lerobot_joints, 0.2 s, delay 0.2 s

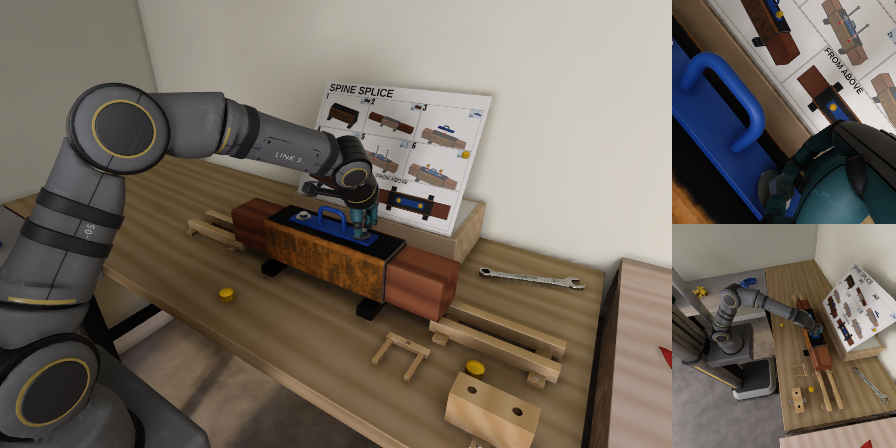R joints -7 31 -28 87 44 38 -49, 596 -80 951, -3 0 -100, 99 12 -2, 5, tips 14 26 90, 15 50 91, 6 36 56. Torso joints 510. Base. Camera 17 -418 1348, 72 50 -48, 57 -82 -2
{"j1.pos": -7.1, "j2.pos": 31.1, "j3.pos": -27.8, "j4.pos": 87.0, "j5.pos": 44.4, "j6.pos": 37.9, "j7.pos": -49.1, "grip.pos": 6, "thumb_x.pos": 13.7, "thumb_y.pos": 25.6, "thumb_z.pos": 90.0, "index_x.pos": 15.1, "index_y.pos": 50.3, "index_z.pos": 91.0, "middle_x.pos": 5.6, "middle_y.pos": 36.3, "middle_z.pos": 56.4, "t1.pos": 509.7, "forward.pos": 0.0, "left.pos": 0.0, "turn_left.pos": 0.0}

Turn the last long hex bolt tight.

{"j1.pos": -42.6, "j2.pos": 50.5, "j3.pos": -67.9, "j4.pos": 84.3, "j5.pos": 28.2, "j6.pos": 43.8, "j7.pos": 31.9, "grip.pos": 0, "thumb_x.pos": 15.0, "thumb_y.pos": 32.0, "thumb_z.pos": 87.0, "index_x.pos": 16.1, "index_y.pos": 43.7, "index_z.pos": 87.8, "middle_x.pos": 5.6, "middle_y.pos": 37.3, "middle_z.pos": 53.4, "t1.pos": 510.5, "forward.pos": 0.0, "left.pos": -0.1, "turn_left.pos": 0.0}
